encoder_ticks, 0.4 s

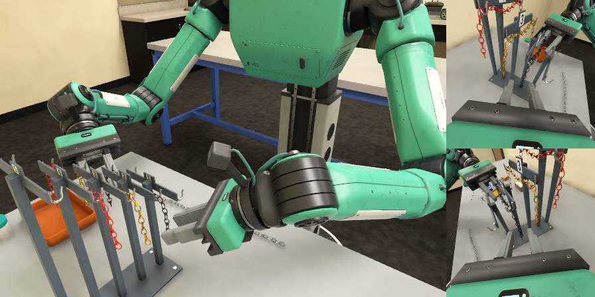R joints 37 19 -27 91 -108 68 -40, 683 -50 1014, 29 81 -51, 94 -34 0, 30. L joints 35 28 -24 91 -100 69 -46, 684 136 1017, 30 -80 -51, -94 -35 -1, 30. Torso joints 717. Base. Camera 932 425 1363, -69 -54 -49, -61 79 -2
2467,2268,1738,3081,815,2826,1590,30,2452,2362,1778,3084,913,2838,1527,30,717,0,0,2048

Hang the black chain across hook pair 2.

2447,2309,1761,3112,846,2838,1583,30,2431,2400,1807,3102,946,2854,1511,30,716,0,0,2048
